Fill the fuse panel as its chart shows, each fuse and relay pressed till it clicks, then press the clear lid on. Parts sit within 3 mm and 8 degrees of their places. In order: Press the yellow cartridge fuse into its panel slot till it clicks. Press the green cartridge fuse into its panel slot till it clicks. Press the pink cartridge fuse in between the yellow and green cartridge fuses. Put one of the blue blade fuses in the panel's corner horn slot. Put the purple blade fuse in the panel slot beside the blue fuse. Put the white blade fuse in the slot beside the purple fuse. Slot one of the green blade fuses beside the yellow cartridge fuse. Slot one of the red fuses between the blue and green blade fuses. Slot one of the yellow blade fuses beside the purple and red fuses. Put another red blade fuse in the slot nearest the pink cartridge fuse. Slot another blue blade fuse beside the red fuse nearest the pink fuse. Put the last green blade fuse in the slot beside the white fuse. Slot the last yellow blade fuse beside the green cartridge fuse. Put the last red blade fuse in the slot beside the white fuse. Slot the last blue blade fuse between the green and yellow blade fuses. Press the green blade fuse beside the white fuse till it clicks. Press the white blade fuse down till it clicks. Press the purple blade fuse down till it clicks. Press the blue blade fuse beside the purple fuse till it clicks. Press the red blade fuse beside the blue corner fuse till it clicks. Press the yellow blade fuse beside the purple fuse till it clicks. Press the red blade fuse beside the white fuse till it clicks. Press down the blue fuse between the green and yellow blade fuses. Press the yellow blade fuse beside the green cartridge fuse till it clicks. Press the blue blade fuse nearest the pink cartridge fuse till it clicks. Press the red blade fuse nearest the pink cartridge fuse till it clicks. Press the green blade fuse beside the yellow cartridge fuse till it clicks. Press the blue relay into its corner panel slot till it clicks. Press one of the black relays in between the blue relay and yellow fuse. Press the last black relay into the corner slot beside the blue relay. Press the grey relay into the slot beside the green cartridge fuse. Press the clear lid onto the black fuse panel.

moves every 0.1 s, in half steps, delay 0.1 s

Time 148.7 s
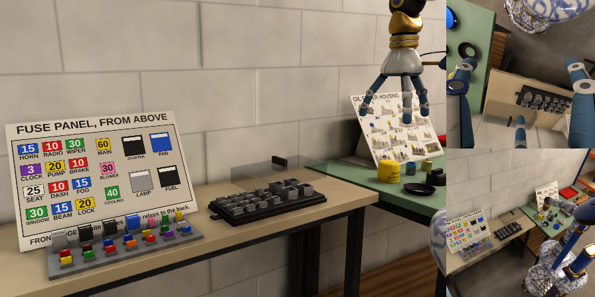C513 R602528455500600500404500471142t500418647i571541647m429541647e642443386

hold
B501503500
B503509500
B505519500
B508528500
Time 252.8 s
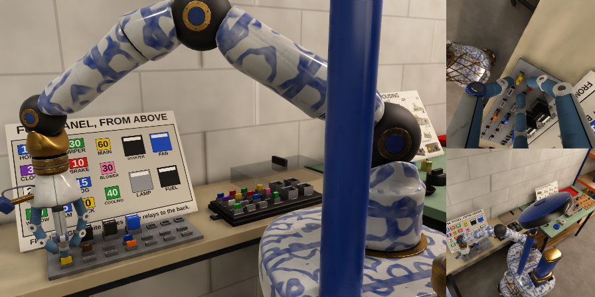C513 R420580399500600499453501588026t500479647i518510646m482510646e492480389

R500514500t500505500i496498500m504498500
R500524500t500505500
R500526502t500505500i496498500m504498500
R502520500t500505500i496498500m504498500
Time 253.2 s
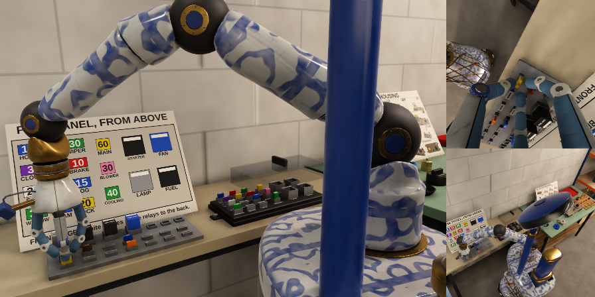C513 R420584399500600499453501588018t500484647i515509647m485509646e491481389

R502510500t500505500i496498500m504498500
R500504500t500505500i496497500m504497500
Rt500505500i496497500m504497500
Rt500503498i497498498m503498498
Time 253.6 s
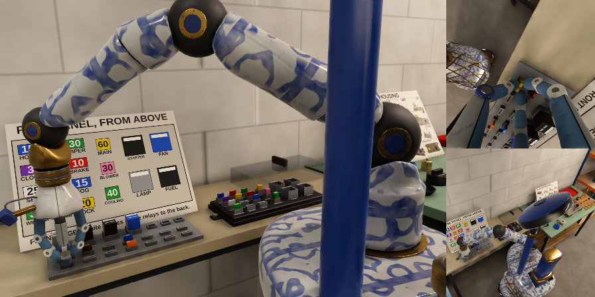C513 R420586399500600499453501588009t500489648i511507647m489507647e490483389

Rt500509494i489494493m510494493
Rt500515491i483490488m517490488
Rt500517491i483488488m516489489
Rt500516491i487489491m512489491
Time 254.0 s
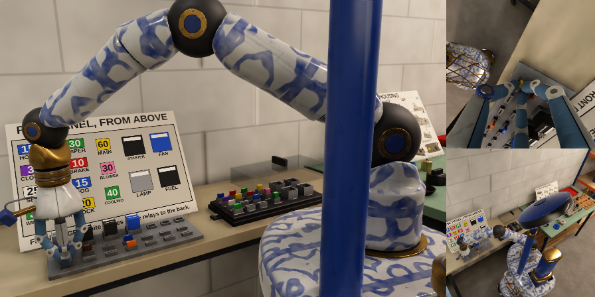C513 R420586399500600499453501588002t500490646i506506644m494506644e490483389

Ri488489491
R500496500
R500480500
R505462503
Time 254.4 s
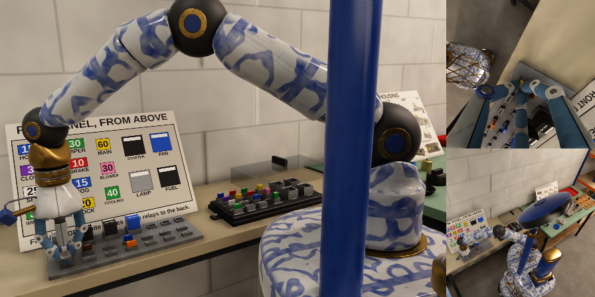C513 R420585399500600499453501588002t500490646i506505644m494506644e490482389

R524446515i489488491m511488492
R548440528
R572454545
R589476555
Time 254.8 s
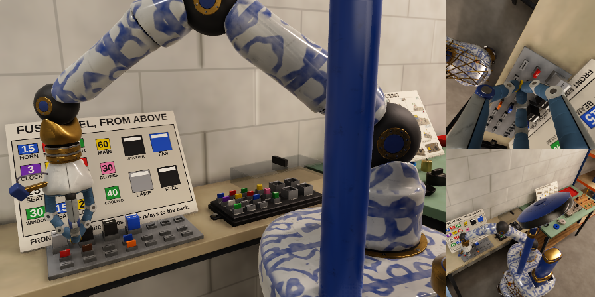C513 R426574403499600500453500588002t500490646i506505644m494505644e496474390

R598492559i490487491m510487492
R600498559
R600500559
R600500559
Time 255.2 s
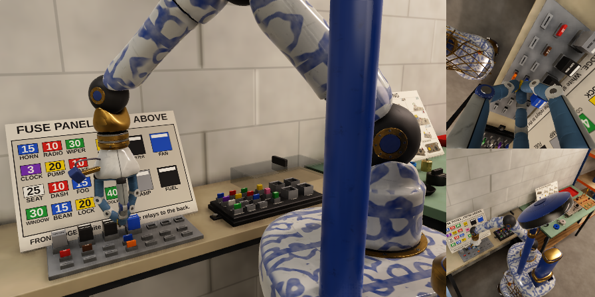C513 R446573415499600500453500588002t500489646i506505644m494505644e508463395

R598500559t500517490m508487491
R598500559
R598500559
R598500559i491487492m508487492
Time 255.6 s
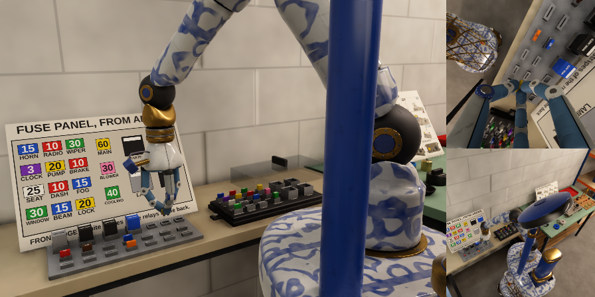C513 R467573428499600500452500588002t500489646i506505644m494505644e520456400

R598500559
R598500559
R598498559
R598498559t500518489i492487492m507487493
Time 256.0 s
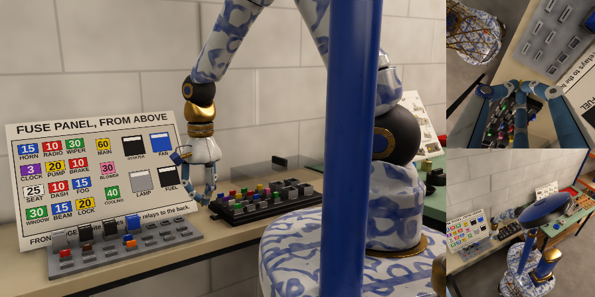C513 R487573441499600500452500588002t500489646i506505644m494505644e530451404

R598500557
R596500558e526496514
R593504556500500498500e523500517
R586508552i493487493m506487493e520502522
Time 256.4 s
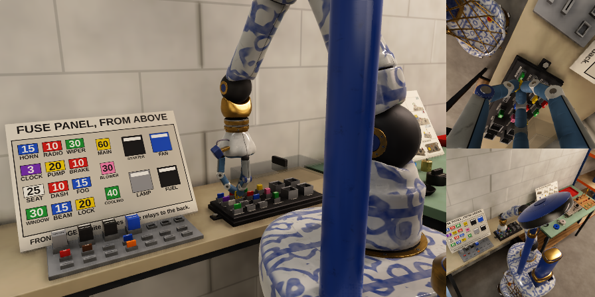C513 R508573453499600500452500588002t500489646i506504644m494505644e538449407

R574516544
R555524532
R529528518
R508524506
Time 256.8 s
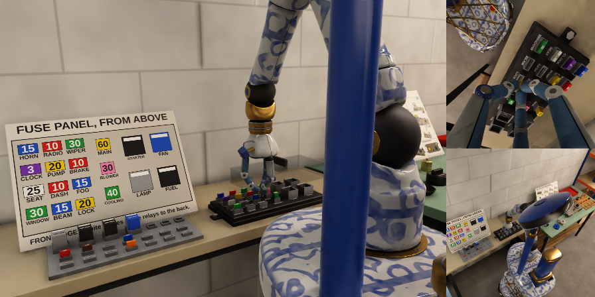C513 R522577462500600500452500588002t500489646i506504644m494504644e541451414

R500514502t500519489i494486493m505487494
hold
R500500500
hold
hold
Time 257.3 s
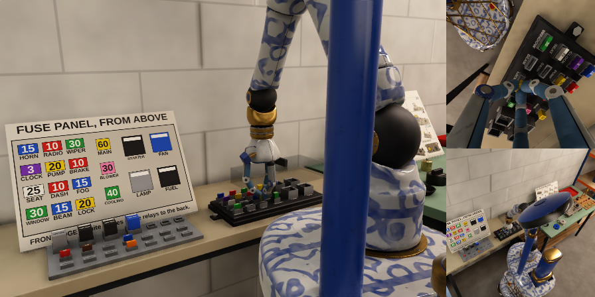C513 R522579462500600500452500588002t500489646i506504644m494504644e540452415

hold
R500502500
R498504500
R499506502
R499508502
R500510500
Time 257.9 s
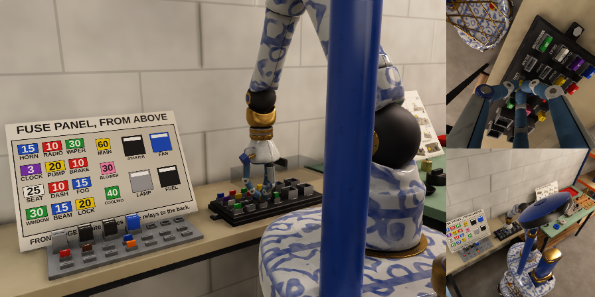C513 R521580462500600500452500588002t500489646i506504644m494504644e539452416

R500512500
R500514500
R500516500t500520488i495487494
hold
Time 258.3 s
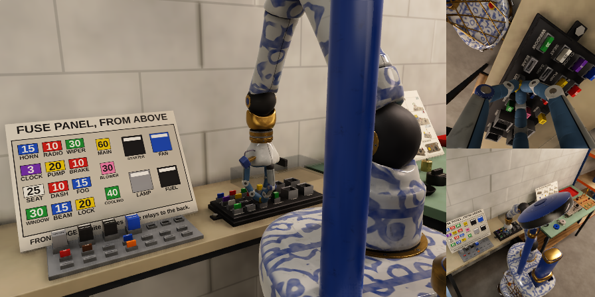C513 R521582462500600500452500588002t500489646i506504644m494504644e538453417

hold
hold
R500508500t500510494i497494497m503495497
R500502500t500499500i499500500m501500500
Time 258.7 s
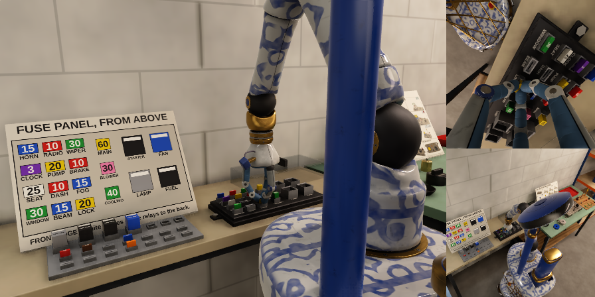C513 R521582462500600500452500588002t500489646i507504644m494504644e538453418

R500498500i501500500m499500500
R500492500t500499500i502501500m498501500
R500478498t500499500m498501500
R493464496t500498500i503501500m497501500
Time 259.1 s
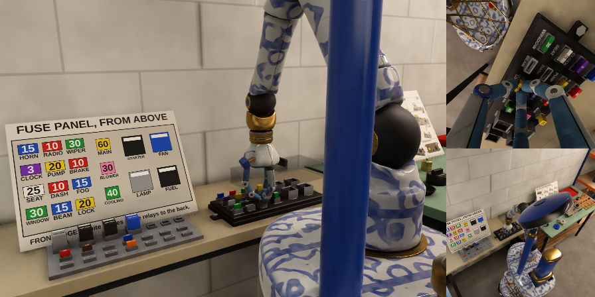C513 R521582462500600500452500588006t500486647i508506645m493506645e538453417

R467460483t500493500i508504501m492503501
R439464469m492504502
R416476456t500495500i507503502m493503502
R407490452i504502501m496502501
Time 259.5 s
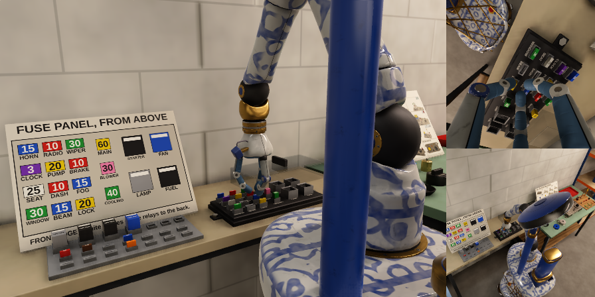C513 R512574458500600500453500588020t500480647i515509645m485509646e538450409

R404498451
R402500449
R404498449
R401500447i501500500
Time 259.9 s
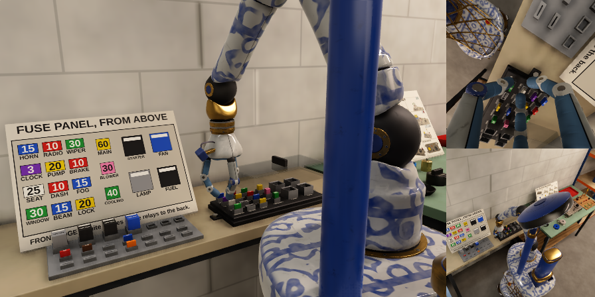C513 R495573448501600500453500588025t500479647i517510646m483510646e533451406

R402500449
R404500451
R402500449e450520479
R399500448500500502500
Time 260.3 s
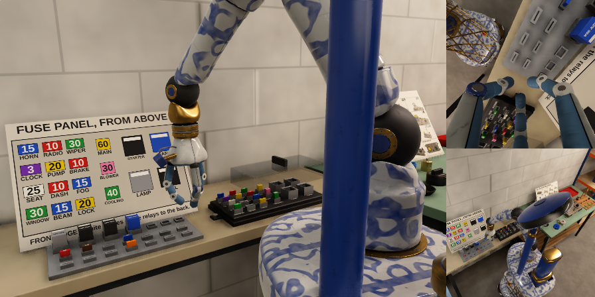C513 R474573437501600500453501588025t500479647i518510646m482510646e523455403

R402498449
R402498451
R402500449
R402500449
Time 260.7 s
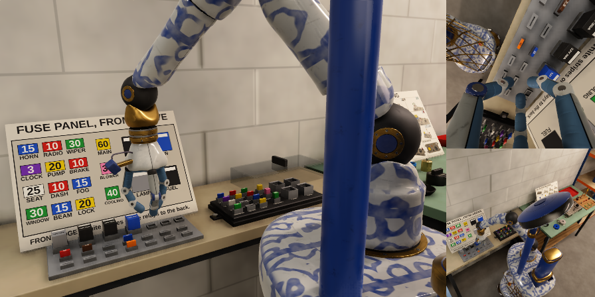C513 R453573426501600500453500588025t500479647i518510646m482510646e512460399

R404500449
R404500449
R406504450
R411510455
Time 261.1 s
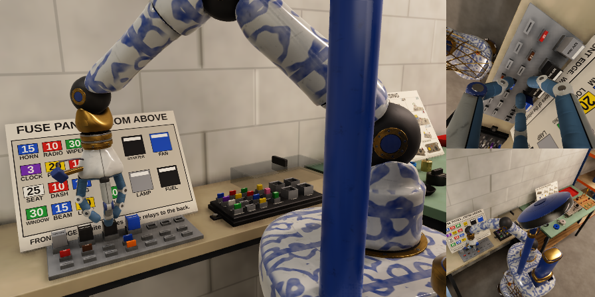C513 R430573413501600500453501588026t500479647i518510646m482510646e498473394

R428520463
R449528473
R472528486
R489524496
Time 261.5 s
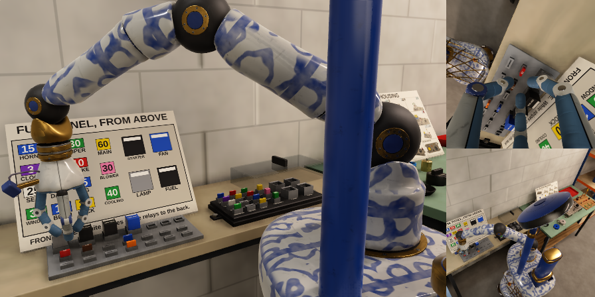C513 R417578406501600499453501588026t500479647i518510646m482510646e490484392

R498514500
hold
hold
hold
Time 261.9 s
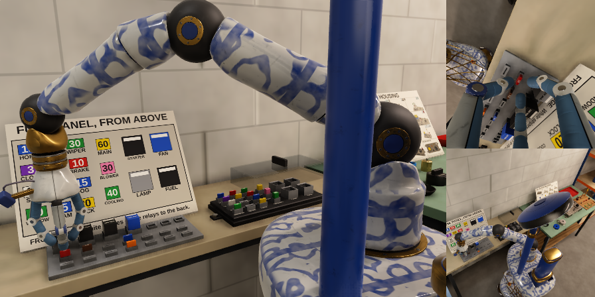C513 R416580406500600499453501588026t500479647i518510646m482510646e489484392

R502512501t500505500i496498500m504498500
R502526501
R500528500t500505500i496498500
R500520500t500505500i496498500m504498500
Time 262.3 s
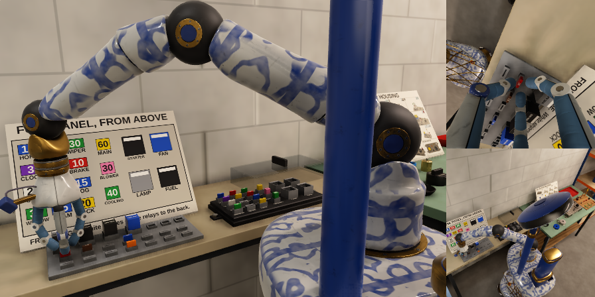C513 R416584406500600499453501588018t500483647i515509646m485509646e489485392

Rt500505500i496498500m504498500
Rt500505500i496498500m504498500
R500500500t500505500i496498500m504497500
Rt500501500i499500500m500499500
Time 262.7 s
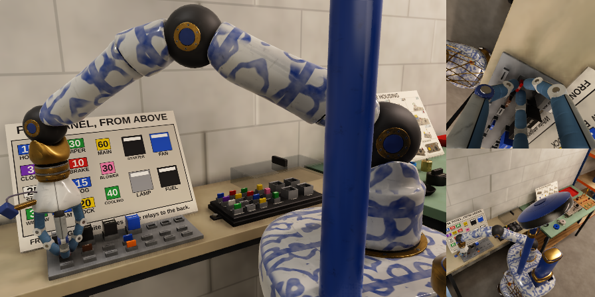C513 R416586406500600499453501588010t500488647i512507647m489507647e488486393

Rt500506496i492495495m507495495
Rt500512492i485491490m515491490
Rt500517490i481488487m519488487
Ri487489490m514489490
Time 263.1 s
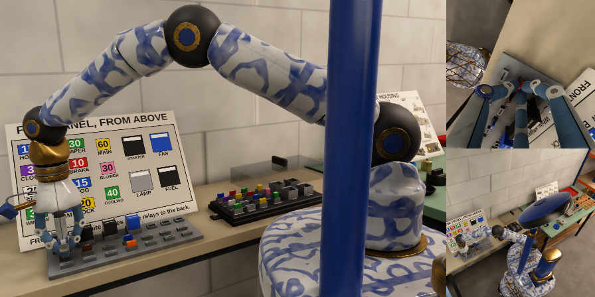C513 R416586406500600499453501588002t500490646i506506644m494506644e488487393

Ri488490491m512490491
R500496500i486490490m514490490
R500480502
R505462503
R524446515
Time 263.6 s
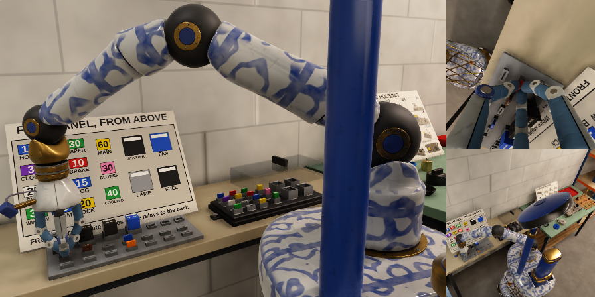C513 R416584406500600499453501588002t500490646i506506644m494506644e488486392

R550440529
R574454546
R591474557
R598492559
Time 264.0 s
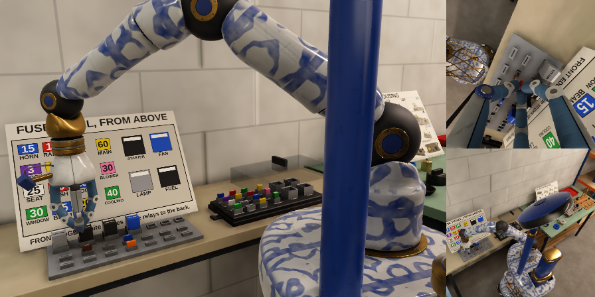C513 R425574412499600500453500588002t500490646i506506644m494506644e497474394

R600498561
R602500560
R602500560
R600500561
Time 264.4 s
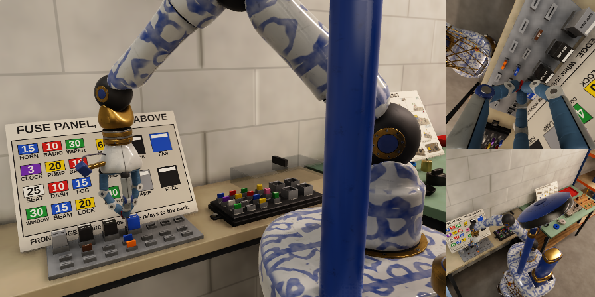C513 R446572424499600500453500588002t500490646i506506644m494506644e509463399

R600500561
R600500561e544476514
R598500559
R598500559
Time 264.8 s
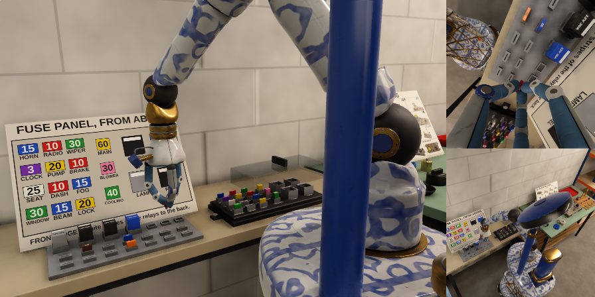C513 R467573437499600500452500588002t500490646i506506644m494506644e520457404

R599500561
R598498559
R598500559
R596504558
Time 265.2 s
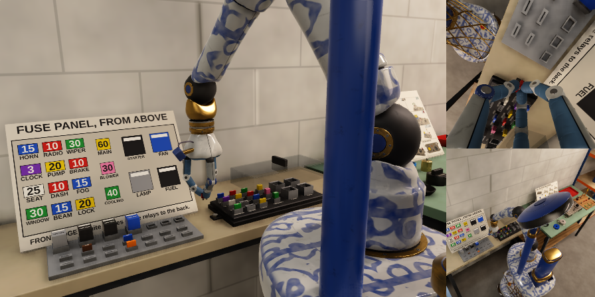C513 R487572450499600500453500588002t500490646i506506644m494506644e529453408

R591506555
R574516544
R555524534
R529528518
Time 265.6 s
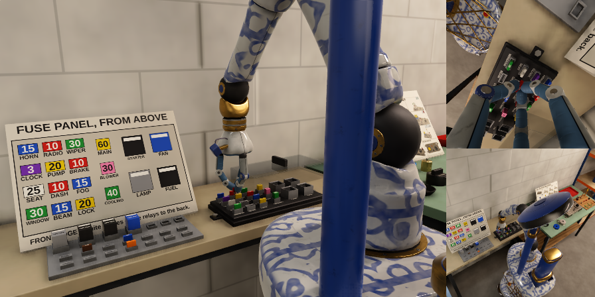C513 R507575463500600500452500588002t500490646i506506644m494506644e535453415

R510524506
R502516500
R500506500500500500500
R500500500
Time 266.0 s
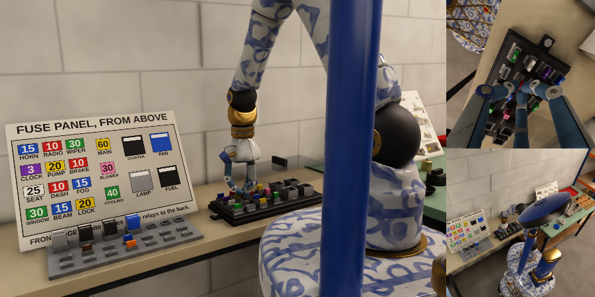C513 R510579464500600500452500588002t500490646i506506644m494506644e534454417

hold
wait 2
R500502500
R500504498
R500506498
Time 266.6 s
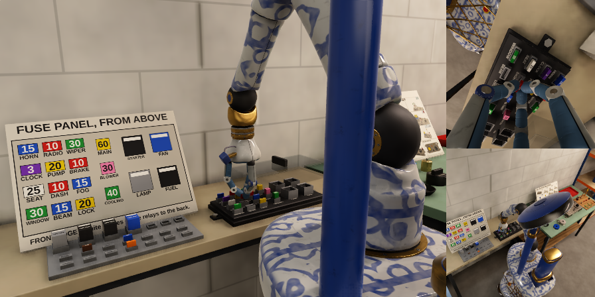C513 R510580464500600500452500588002t500490646i506506644m494506644e534455417

R500506500
R500510500
R500512500
R500514500
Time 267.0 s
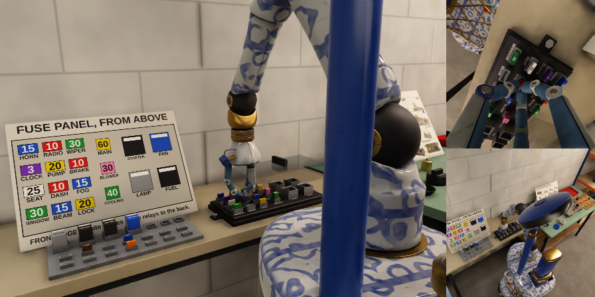C513 R510581464500600500452500588002t500490646i506506644m494506644e534455418

R500514500
R500514500
hold
hold
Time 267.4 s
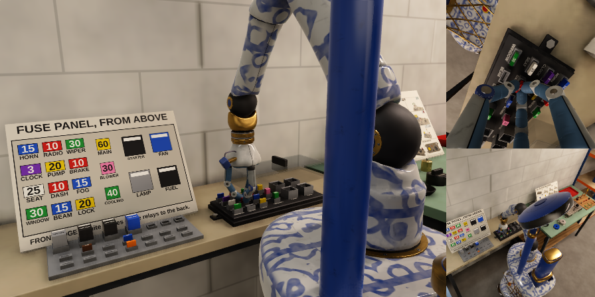C513 R510583464500600500453500588001t500490646i506506644m494506644e533456419

hold
R498506500t500507496i493495495m507494495
R498502500t500499500i499500500m501500500
R500500500i501500500m499500500
R500494500t500499500i501501500m499501500
R500480500t500499500i502501500m498501500
